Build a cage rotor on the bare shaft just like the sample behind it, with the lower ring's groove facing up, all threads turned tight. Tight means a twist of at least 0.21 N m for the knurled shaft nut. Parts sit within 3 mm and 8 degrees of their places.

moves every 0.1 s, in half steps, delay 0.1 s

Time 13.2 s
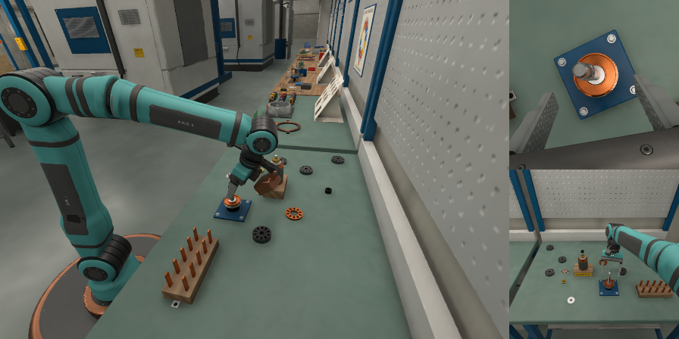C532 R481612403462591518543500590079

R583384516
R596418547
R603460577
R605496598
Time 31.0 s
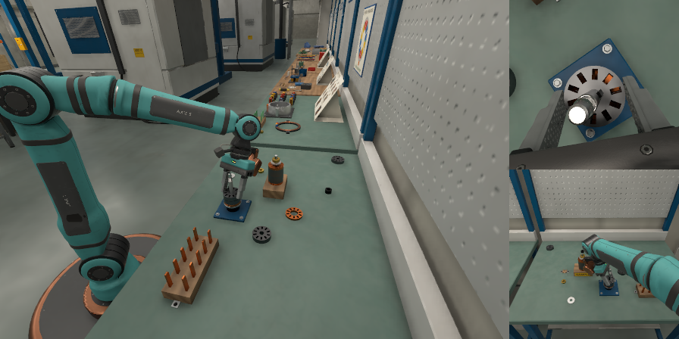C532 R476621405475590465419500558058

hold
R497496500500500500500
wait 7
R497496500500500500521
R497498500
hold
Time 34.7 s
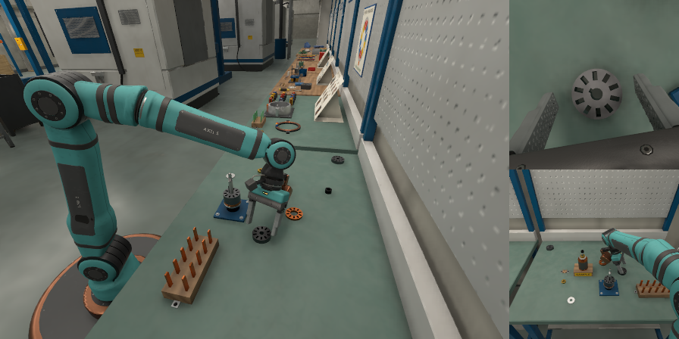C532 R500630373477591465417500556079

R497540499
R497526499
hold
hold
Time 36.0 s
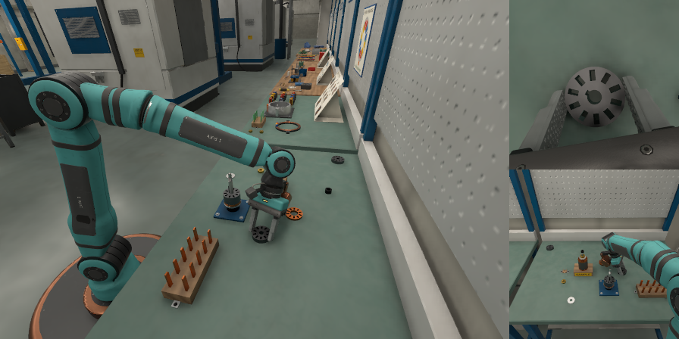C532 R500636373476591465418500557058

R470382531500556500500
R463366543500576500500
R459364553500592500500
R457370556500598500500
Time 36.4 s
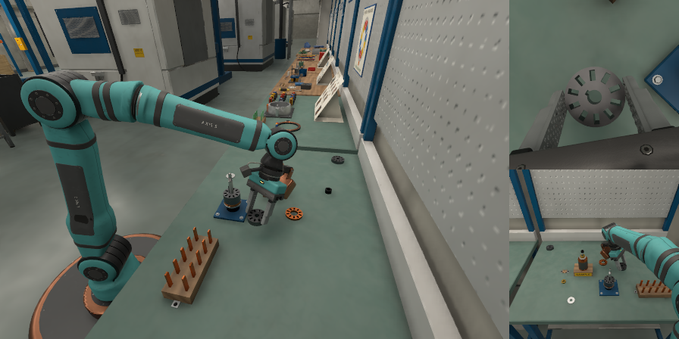C532 R496619378468591473437500578058

R455382556502602501500
R454396557502602501500
R454410558501602503500
R455426558500602502500
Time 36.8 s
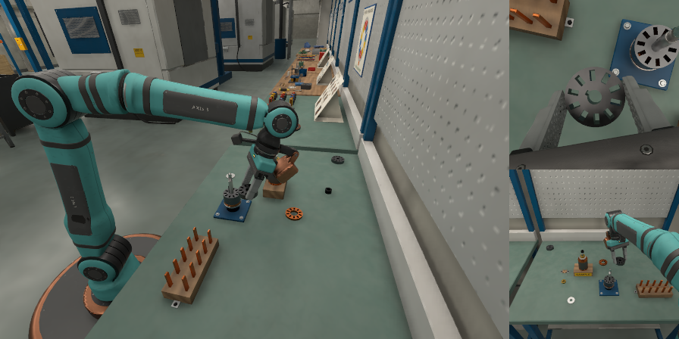C532 R490602387459591494486500599058

R454440557500602502500
R455454557500602500500
R455466558502602500500
R457478558502602499500
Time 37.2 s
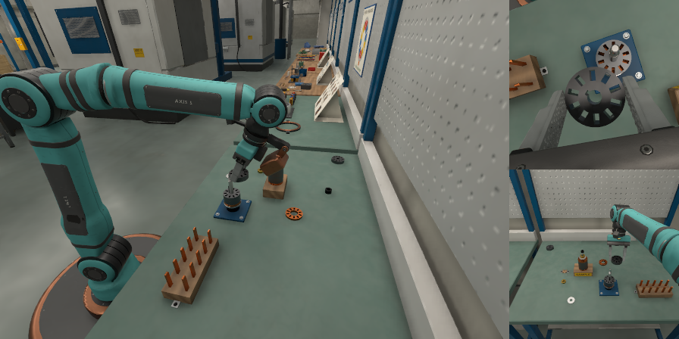C532 R483593396462591516539501592058

R458492555503600501500
R464506547501588502500
R472524537500566500500
R482530524500542500500
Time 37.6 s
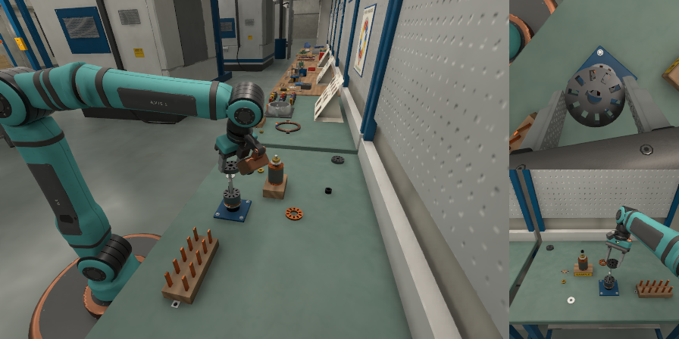C532 R477592404474591534580500560058

R489524512500522500500
hold
hold
hold
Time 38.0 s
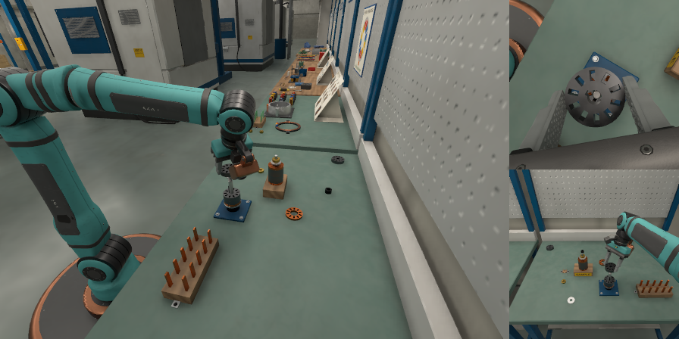C532 R476596406479591537587500549058

hold
R497508501
R497520501
R497532501
R498538499
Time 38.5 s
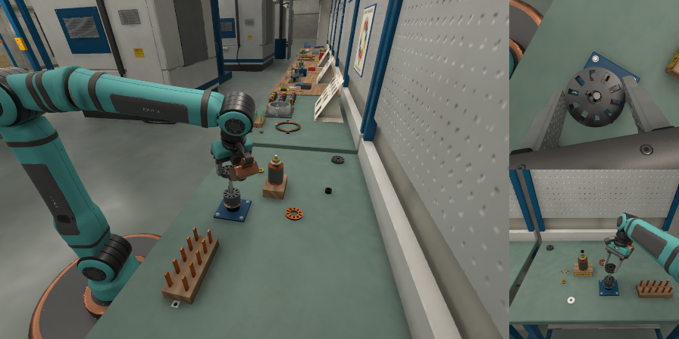C532 R475598406479591537587500549058

R498540499
R498542499
R498550499
R498558499
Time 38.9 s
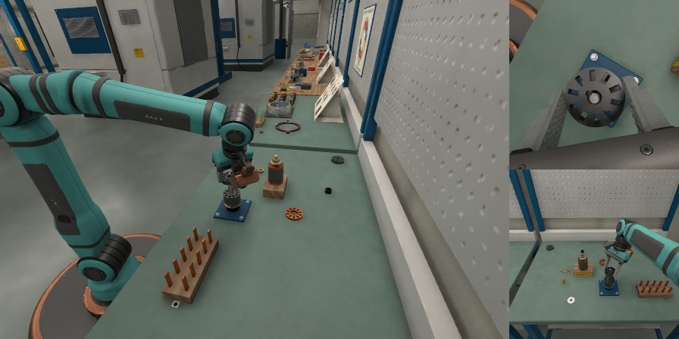C532 R476605406479591537587500549058

R497560498
R497552498
R497538498
R497526498
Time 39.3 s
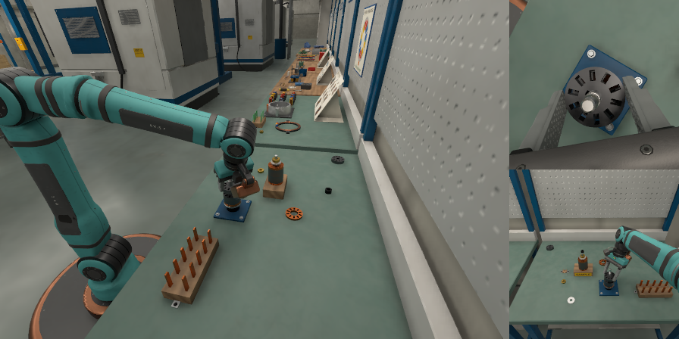C532 R476614406479591537587500549058

R497514498500500500500
hold
hold
R497498498500500500500
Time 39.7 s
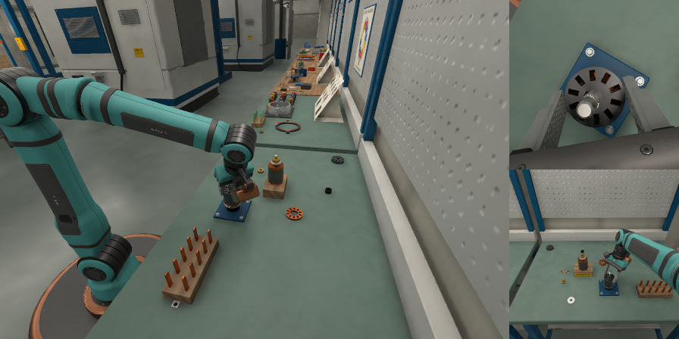C532 R476617406479591537587500549058

hold
hold
R498496499
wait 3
R498496499500500500521
hold
hold
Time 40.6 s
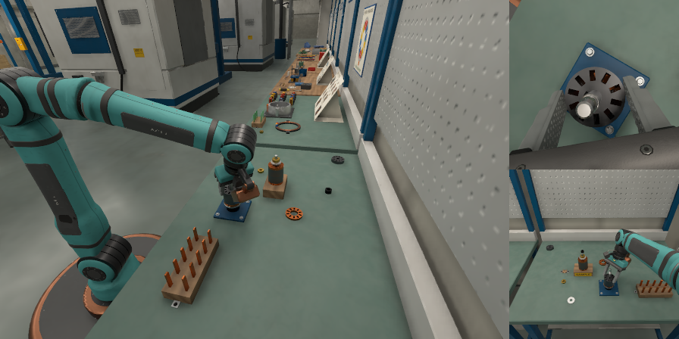C532 R476617406479590537587500549069

hold
R495486504
R488452514
R484414525
R483376539
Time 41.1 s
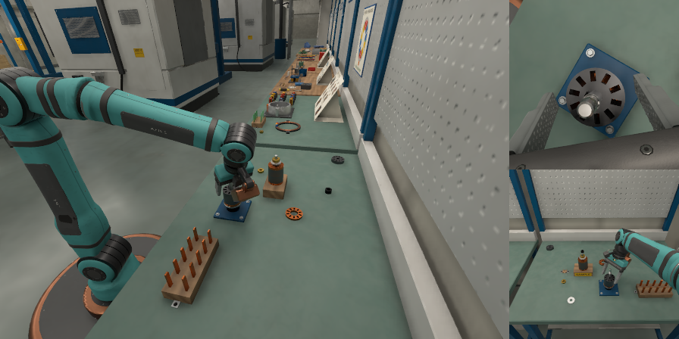C532 R475616407479590537587500549079

R496364553500504500500
R529374571500510500500
R566406582500516500500
R604450590502522501500
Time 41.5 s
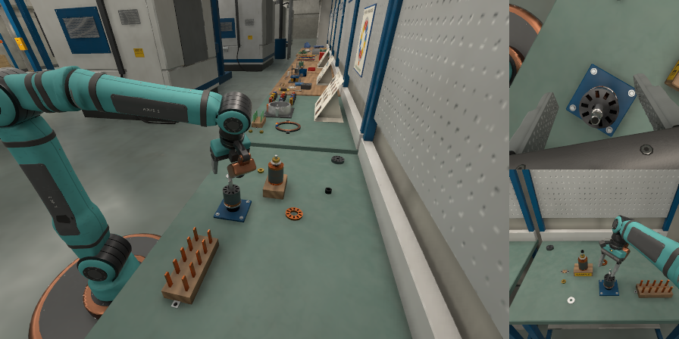C532 R475596414480591537588500547079

R625486590502526501500
R637510589502528501500
R642520589503528499500
R644524588501528498500
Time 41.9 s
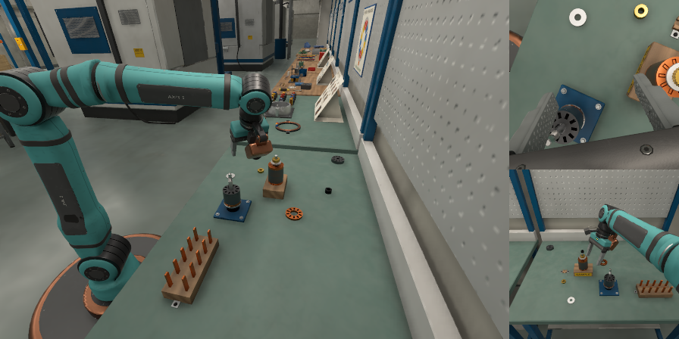C532 R492591428484591539593500536079

R643526587501528498500
R643526586501528498500
R643526585502528499500
R645526586502528498500
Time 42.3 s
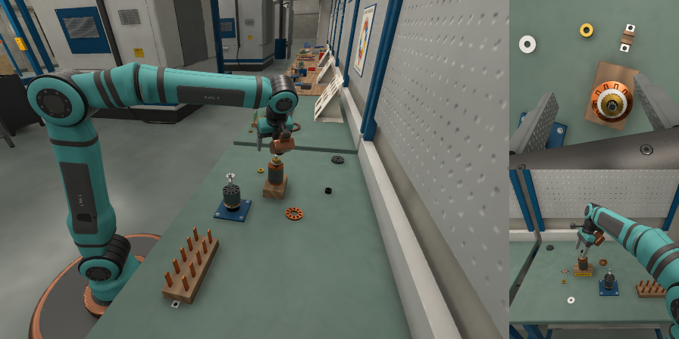C532 R514595441490591541598500522079

R644526586502528498500
R645526587500528500500
R643526585500528500500
R644526585500528498500
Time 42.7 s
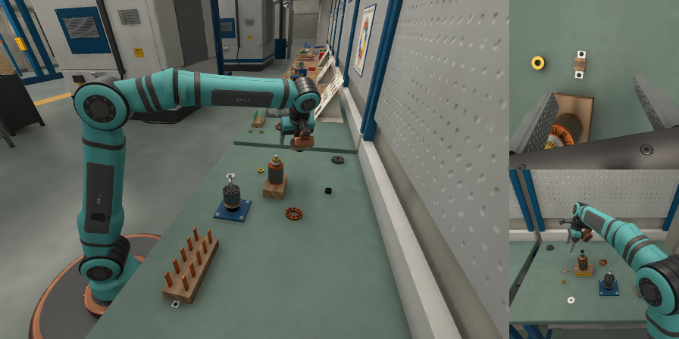C532 R537599454496591542600500508079

R645526584502530498500
R644526587502528498500
R645526585502528498500
R645528586502528498500
